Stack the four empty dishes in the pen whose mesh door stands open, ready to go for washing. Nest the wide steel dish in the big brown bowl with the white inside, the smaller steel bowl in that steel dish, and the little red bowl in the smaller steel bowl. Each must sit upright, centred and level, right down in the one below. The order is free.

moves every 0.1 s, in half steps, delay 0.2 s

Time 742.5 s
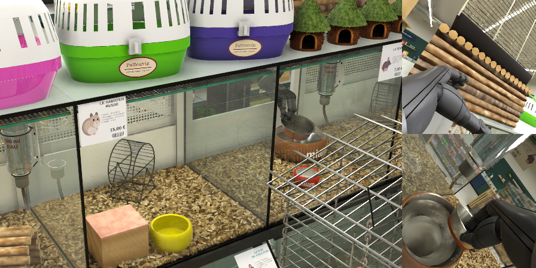C523 R576664677511597477582478447000t513534604i517544606m503543604r489544602l477540592e478615702 L580575738436506423432542560081t513510603i518411604m503410605r489410602l476412586e664590798

hold
R501498506500498500500
hold
hold
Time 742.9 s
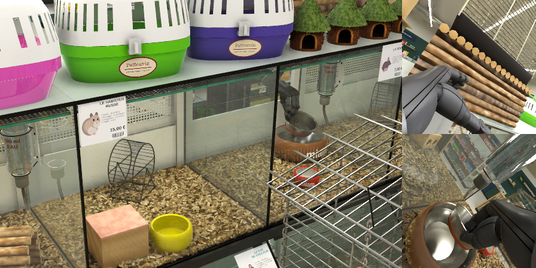C523 R578663682510598480585481450000t513534604i517544606m503543604r490544602l477540592e479614702 L580575738436506423432542560081t513510603i518411604m503410605r489410602l476412586e664590798

R501512502500498500500
R501528502502496499500
R500548500502492499500
R499558498504488498500
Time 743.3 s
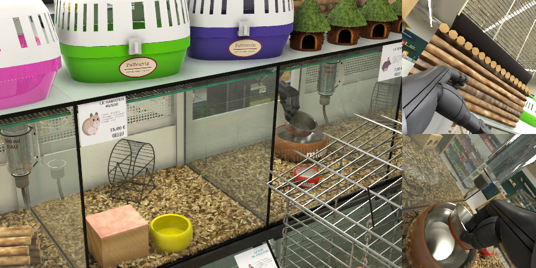C523 R578665682510598480585481451000t513534604i517544606m503543604r490544602l477540592e479615702 L579575738436506423432542560081t513510603i518411604m503410605r489410602l476412586e664590798

R499556498t500524488r500497499
R500548500502494499500
R501536502
R500528504t500518492i499485494m500497499
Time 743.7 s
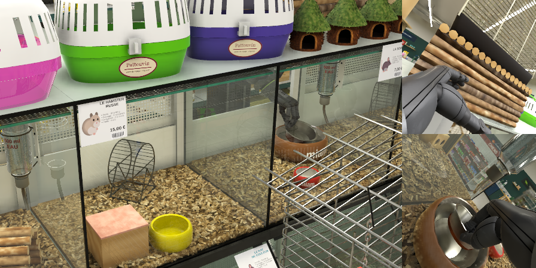C523 R578674682512598483588481456000t513534604i517544606m503544604r490544602l477540592e479619701 L579575738436506423432542560081t513510603i518411604m503410605r489410602l476412586e664590798

R500516504t500506498i500495498m500499500r500499499
Rt500499500i501500500m500501500r500501500
R501498502t500499500i501502500r500502500l500502500
R501494502t500500499i500504501m500503500r500502500l500503500
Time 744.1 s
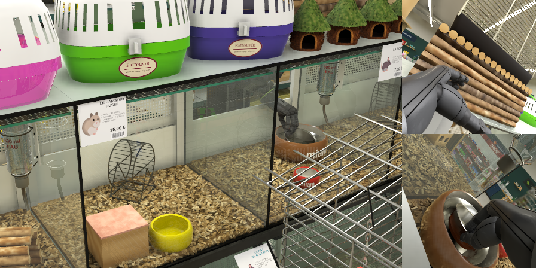C523 R578679682512598483588481456000t513532605i517544606m503544604r489545602l477540592e479621700 L580575738436506423432542560081t513510603i518411604m503410605r489410602l476412586e664590798

Rt500499499i500504500m500503500r500503500l500503500e502504499
R500494504t500496499i500509500m500506500r500506500l500506500
Rt500492500i500514499m500508501r500508500l499513500
Ri500510498r500507500l500511500
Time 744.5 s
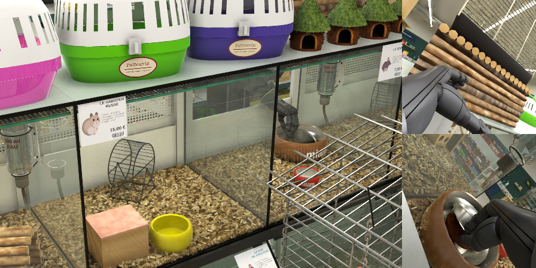C523 R578679681512598483588481456003t513530604i517545606m503547604r489547602l477543592e479622700 L579575738436506423432542560081t513510603i518411604m503410605r489410602l476412586e664590798

Rt500496500i500504499l500506500
Rt500499500l501504500
Rt500501500m500501500
R500496500m500501500l500503500
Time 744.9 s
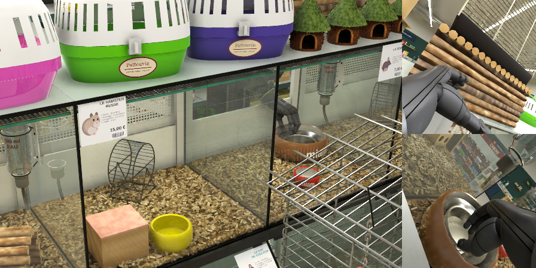C523 R578678682512598483588481456019t513523604i517556605m503554605r489555602l477554592e479622700 L579575738436506423432542560081t513510603i518411604m503410605r489410602l476412586e664590798

R498488488498498501500
R496478471496494502500t500497500i500503500m500504500r500503500l500504500
R493470449491486505500t500495500i500504500m500505500r500505500l500505500
R494468430487478509500
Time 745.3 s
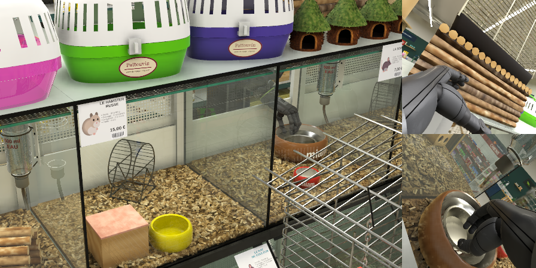C523 R578677679512598483589482458019t513523604i517556605m503555605r489556602l477558592e479621700 L580575738436506423432542560081t513510603i518411604m503410605r489410602l476412586e664590798

R496470412482472512500e515488494
R497476397480466513500e521494489
R496486386478464514500e530500484
R495494380475464513500e541500480
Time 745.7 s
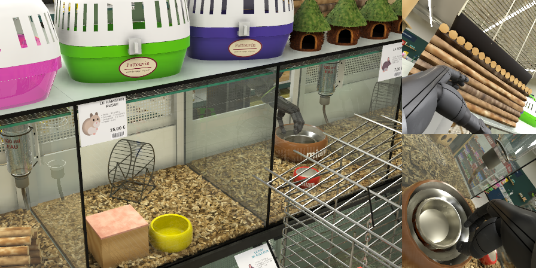C523 R577672665509597476595485473027t513519604i517559605m503559605r489560602l477562592e480619700 L579575738436506423432542560081t513510603i518411604m503410605r489410602l476412586e664590798

R493504377475464513500
R491512378477464512500
R489520390479466511500
R486526406481470510500
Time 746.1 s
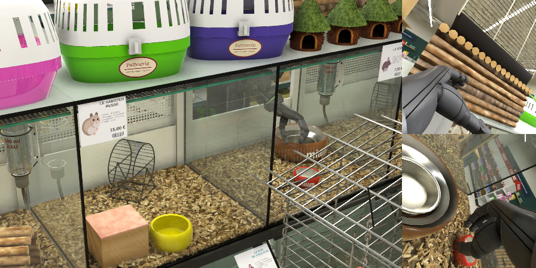C523 R576672642508593465599491496028t513519604i517559605m503560605r489560602l477562592e488620696 L579575738436506423432542560081t513510603i518411604m503410605r489410602l476412586e664590798

R486524431484476509500
R486520453488482507500
R492510477
R496504493
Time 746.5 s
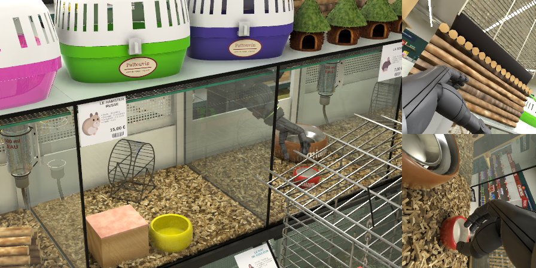C523 R574677628509590458599496513028t513519604i517559605m503560605r489560602l477562592e495627693 L579575738436506423432542560081t513510603i518411604m503410605r489410602l476412586e664590798

hold
hold
hold
R507512496
R510524490
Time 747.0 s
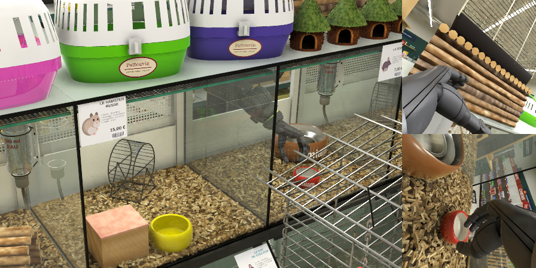C523 R573677626509590457599497514028t513519604i517559605m503560605r489560602l477562592e496628693 L579575738436506423432542560081t513510603i518411604m503410605r489410602l476412586e664590798

R511536487
R508540489
R505540493
R503534496t500503500i500497500m500498500r500496500l500498500e518512495
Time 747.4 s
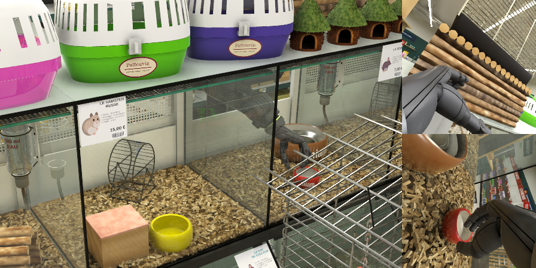C523 R575683624509590457599497514028t513519604i517559605m503560605r489560602l477562592e499631692 L580575738436506423432542560081t513510603i518411604m503410605r489410602l476412586e664590798

R502522499t500505500i500495500m500495500r500494500l500496500e516506496
R501512502i500495500e513504495
Rt500504500i500495500m500495500r500494500l500495500e506504499
Rt500503500i500495500m500495500r500494500l500495500
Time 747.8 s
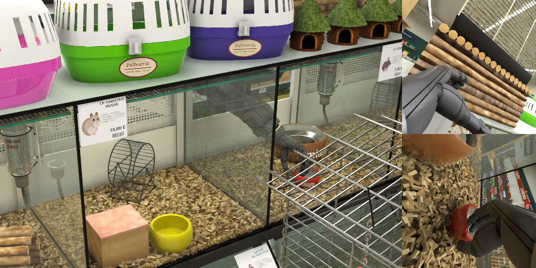C523 R575688623509590457599497514020t513523604i517555605m503556605r489555602l477558592e501632691 L579575738436506423432542560081t513510603i518411604m503410605r489410602l476412586e664590798

Rt500503500i500495500m500495500r500494500l500494500
Rt500503500i500494500m500495500l500494499
Rt500504500i500494500m500495500r500500499l500494499
Rt500504500i500494500m500495500l500494500
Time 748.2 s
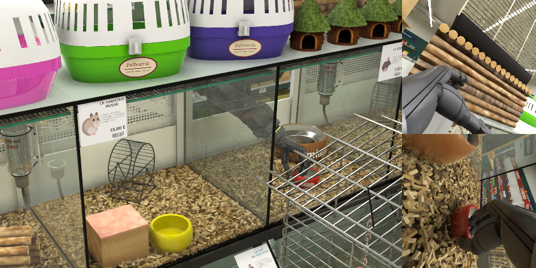C523 R575688623509590457599497514011t513526604i517549606m503550605r489549603l477552592e501633691 L580575738436506423432542560081t513510603i518411604m503410605r489410602l476412586e664590798

Rt500499500i500494500m500495500
Ri500497500m500495500l500495500
Rt501511497i500493497m501498499r500499500l500494500
Rt502523491i499490495m501497497r500498500
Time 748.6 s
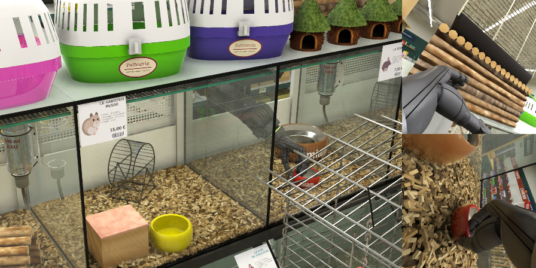C523 R575688623509590457599497514006t513526605i517544606m503544605r489550602l477546592e501633691 L579575738436506423432542560081t513510603i518411604m503410605r489410602l476412586e664590798

Rt503530486i499488493m501496496r501497499
Rt503526488i499488494m500494496r501496499
Ri500486494
Rt503523490i502484494m500493497
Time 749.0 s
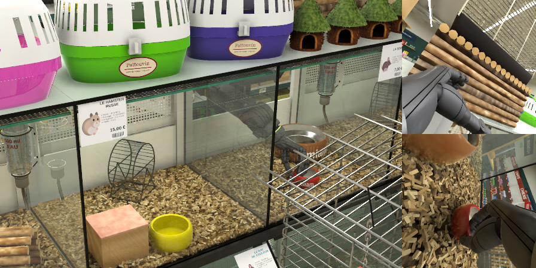C523 R575688623509590457599497514001t513531603i514544605m504545604r490549602l477541592e501633691 L579575738436506423432542560081t513510603i518411604m503410605r489410602l476412586e664590798

Ri501484493
R500496504
hold
R500496504500498500500
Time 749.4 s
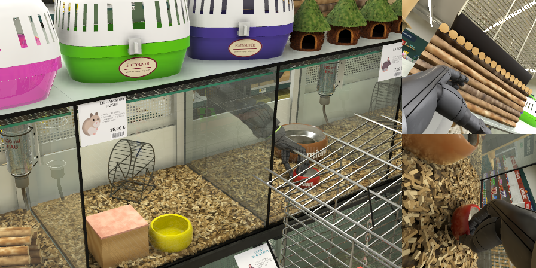C523 R575688623509590457599497514001t514530604i516543605m503544604r490548602l477541592e501633691 L579575738436506423432542560081t513510603i518411604m503410605r489410602l476412586e664590798

hold
R500496504
hold
hold
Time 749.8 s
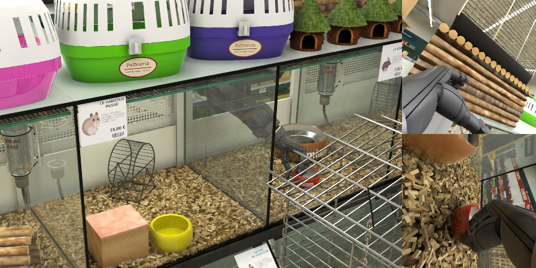C523 R575688623509590457599497515001t514531604i516543605m503544604r490548602l477541592e501633691 L579575738436506423432542560081t513510603i518411604m503410605r489410602l476412586e664590798

R500478504
R502458508498498501500
R504434520496488500500
R507420539495478498500
R512418564492468498500t502527486i500484492r500497499
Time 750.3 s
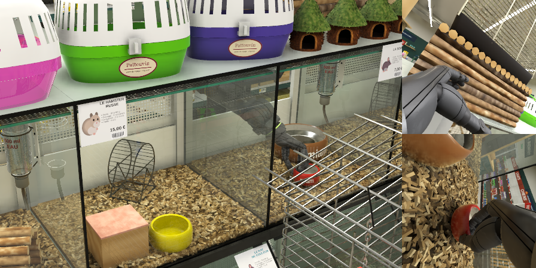C523 R575683623510589456598498517001t514531604i516543605m503544604r490548602l477541592e500630691 L579575738436506423432542560081t513510603i518411604m503410605r489410602l476412586e664590798

R516424585490462498500t502530484i499482491m501492496
R517438604489458497500t503533481i499480489r500496498
R516452619489456497500e454486516
R512466628489456497500i498481490e453488518
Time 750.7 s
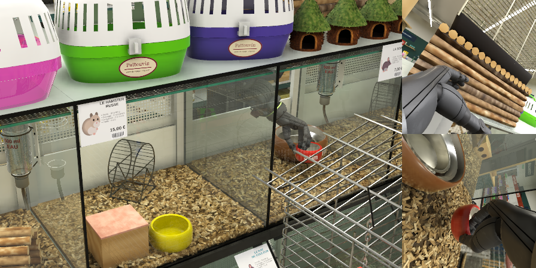C523 R578670636520587454593498537000t514531604i518543605m504544604r490548602l477541592e493626694 L579575738436506423432542560081t513510603i518411604m503410605r489410602l476412586e664590798

R506482630489456497500e452492521
R500498623490458498500
R496506607492464498500
R493512583495472498500
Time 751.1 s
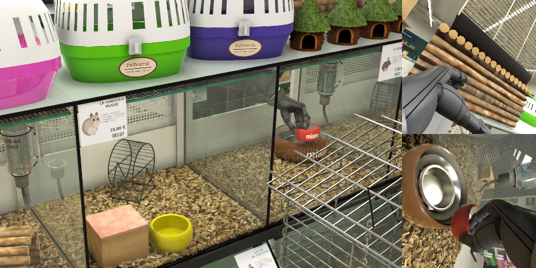C523 R580666657533583455580501560000t514531604i517543605m504544604r490548601l477541592e484625697 L579575738436506423432542560081t513510603i518411604m503410605r489410602l476412586e664590798

R491512559496480497500
R494508535497488499500
hold
hold
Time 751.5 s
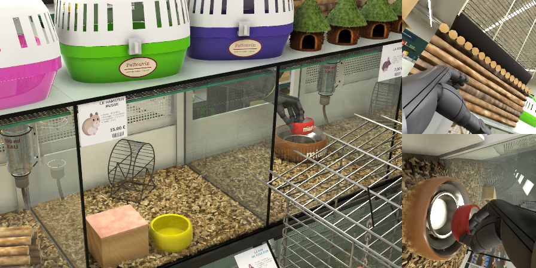C523 R579668668540581457571502570000t514531604i517543605m504544604r490548601l477541592e479627700 L579575738436506423432542560081t513510603i518411604m503410605r489410602l476412586e664590798

R500500504502498499500
R500498504
R500498504
hold
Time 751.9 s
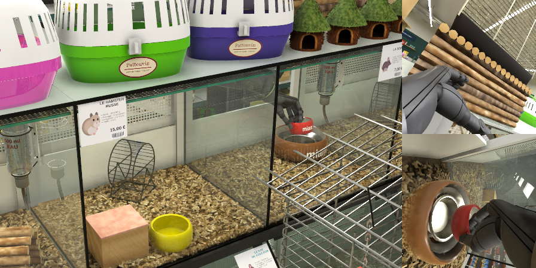C523 R579668669540581458570502571000t514531604i517543605m504544604r490548601l477541592e479627700 L580575738436506423432542560081t513510603i518411604m503410605r489410602l476412586e664590798

hold
hold
hold
R499500503
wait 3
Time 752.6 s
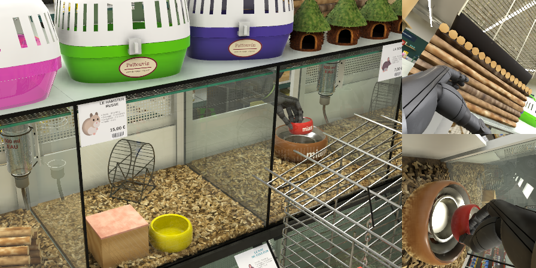C523 R579668669541581458570502571000t514531604i517543605m504544604r490548601l477541592e479627700 L579575738436506423432542560081t513510603i518411604m503410605r489410602l476412586e664590798

R506510506500500504500
R509524509501500511500
R515540510504500516500
R515550510504500520500
R512550510505500518500
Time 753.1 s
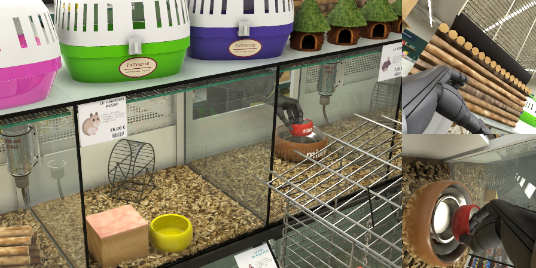C523 R579671669537583458570504571000t514531604i517543605m504544604r490548601l477541592e482627698 L579575738436506423432542560081t513510603i518411604m503410605r489410602l476412586e664590798

R509544509502500512500
R504536507501500506500
R501530506t501525488i499485493m500494497r500497499e509504495
Rt500509497i500495498m500498499r500499500e505500497
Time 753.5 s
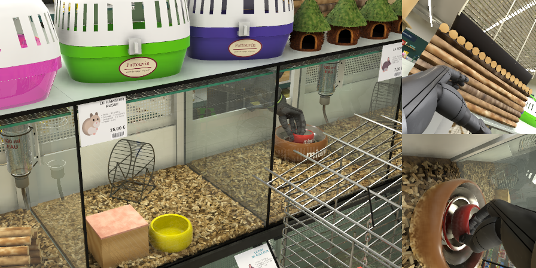C523 R581680670529587460569509571000t514531604i517543605m504544604r490548601l477541592e486628696 L580575738436506423432542560081t513510603i518411604m503410605r489410602l476412586e664590798

R500504504t500499500i500501500m500501500r500501500l500501500
R502496504t500499500i500501500m500501500r500501500l500502500
R502492504t500499500i500501500m500502500r500502500l500503500
Rt500498500i500502500m500502500r500503500l500503500
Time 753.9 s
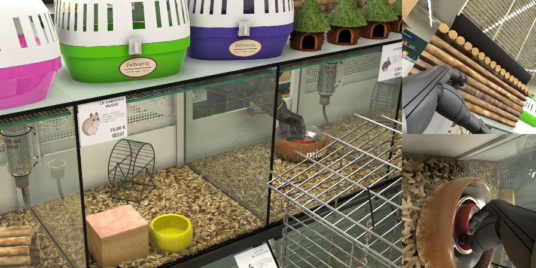C523 R581683671529587461569509571003t514529604i517545606m504545605r490549602l477541592e487628696 L579575738436506423432542560081t513510603i518411604m503410605r489410602l476412586e664589798

R499492503t499495500i500507500m500506500r500506500l500507500
Rt499495500i500507500r500504500l500510500
Rt499497500m499505500r500502500l500508500
Rt499500500r500499500l500506500
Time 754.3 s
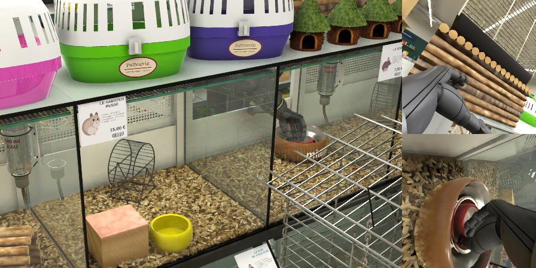C523 R581682671529587461569509571011t514526604i517549606m505549605r490553602l477547592e486628696 L579575738436506423432542560081t513510603i518411604m503410605r489410602l476412586e664589798

Rl500503500
Rl500502500
R500496504
R490484507
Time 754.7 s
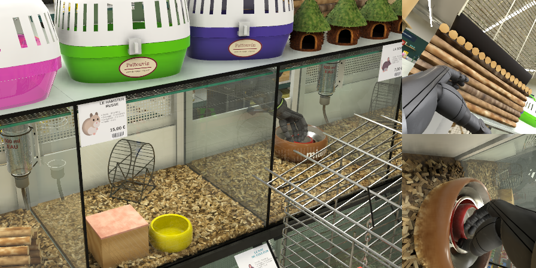C523 R581682670529587461569509571015t513525604i517553606m504553605r490553602l477555592e486628696 L579575738436506423432542560081t513510603i518411604m503410605r489410602l476412586e664589798

R477466512500504500500t500497500i500504499m500504500r500504501l500504500
R457444521503512496500t500492500i500509499m500509500r500509501l500509500
R440426528502522492500t500486500i500514500m500514500r500511500l500513500
R424414532505530488500t500483500i500517500m500517500r500515500l500517500
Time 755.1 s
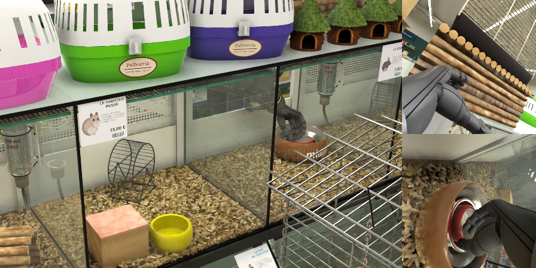C523 R578678672528587460571509570021t513522604i517556605m503556605r490557602l477559592e482627698 L580575738436506423432542560081t513510603i518411604m503410605r489410602l476412586e664589798

R412406531507536487500t500482500i500518500m500518500r500514501l500514499
R410402530509540486500t500481500i500518500m500518500r500516500l500513497
R410402528507540487500t500482499i500516499m500518500r500519499l500511495
R418406521507538487500m500512500
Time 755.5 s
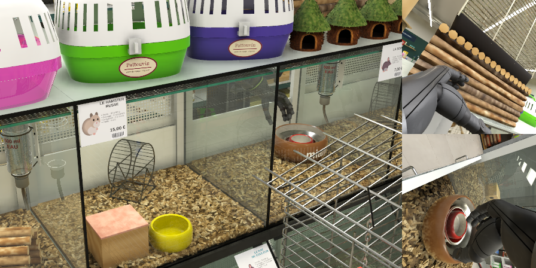C523 R563662677526586457584501554064t513501605i517578605m503578605r490575603l477578591e466627709 L579575738436506423432542560081t513510603i518411604m503410605r489410602l476412586e664589798

R427414516507532487500i500505499r500510499l500507497
R445432511506526490500
R461450507503520494500i500501500
R480470504
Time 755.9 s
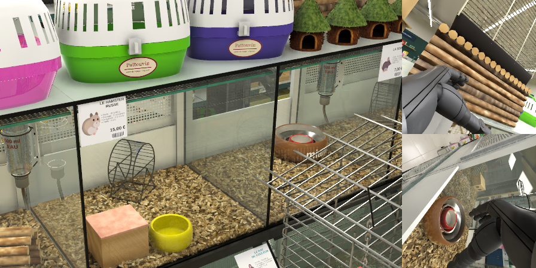C523 R550647679524586455593492536081t513489603i518589604m503589605r490590602l477586587e455629720 L579575738436506423432542560081t513510603i518411604m503410605r489410602l476412586e664589798

hold
R499494503l500501500
hold
hold
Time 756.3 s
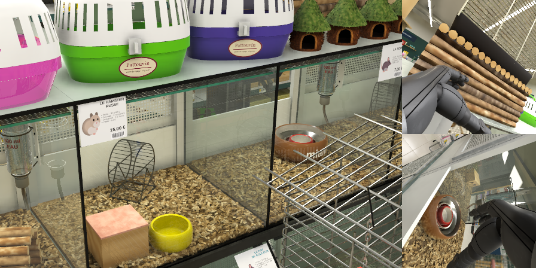C523 R547643680523586455595491531081t513489603i518589604m503590605r490590602l477588586e454630722 L579575738436506423432542560081t513510603i518411604m503410605r489410602l476412586e664589798

R500498504
hold
hold
hold
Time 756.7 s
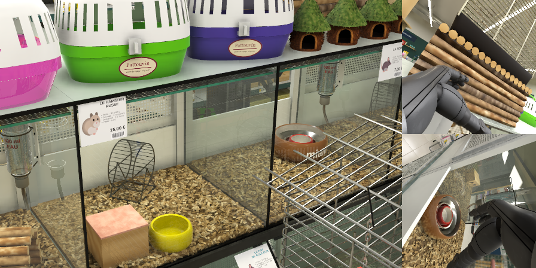C523 R547643680523586455595491531081t513489603i518589604m503590605r490590602l477587586e454630722 L579575738436506423432542560081t513510603i518411604m503410605r489410602l476412586e664589798

hold
hold
hold
hold
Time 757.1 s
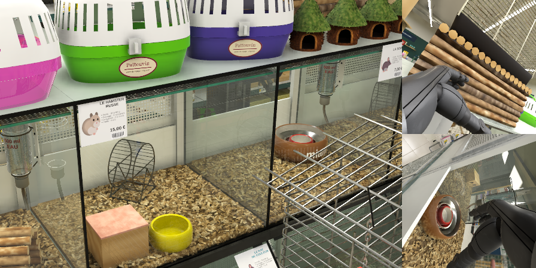C523 R547643680523586455595491531081t513489603i518589604m503590605r490590602l477587586e454630722 L579575738436506423432542560081t513510603i518411604m503410605r489410602l476412586e664589798

done
